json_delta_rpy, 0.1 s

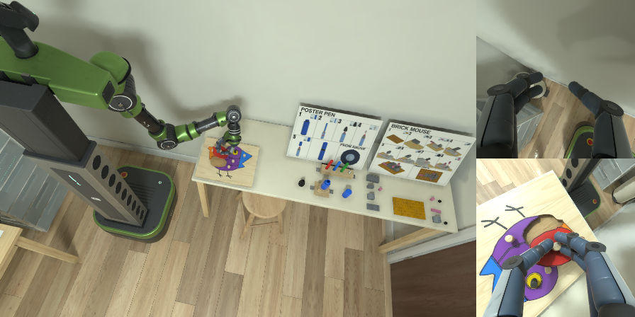R 183 -579 842, -29 45 -85, 49 83 27, 4, tips 0 -12 146, 12 7 145, -12 13 147. L 408 409 871, 48 43 -77, 36 -89 -27, 39, tips 0 29 145, 12 -27 146, -12 -27 146. Base. Camera -540 -765 2176, 46 6 -88, 20 -98 4

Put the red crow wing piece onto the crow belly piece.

{"right": {"position": {"x": -6.0, "y": 0.9, "z": -2.1}, "rotation": {"roll": 1.3, "pitch": 0.6, "yaw": 3.2}, "grip": 0.00}}
